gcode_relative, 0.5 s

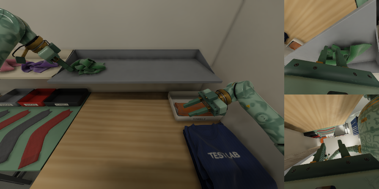R 424 -210 283, -10 90 -43, -99 -11 1, 41. L 609 381 397, 33 -32 -89, 74 67 3, 26. Base. Head 0 40. Camera 142 0 610, 76 0 -64, 0 -100 0

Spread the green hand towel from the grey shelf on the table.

T2 G91 G1 X8.2 Y-3.7 Z-5.8 A2.0 B0.5 C0.0 S22.1
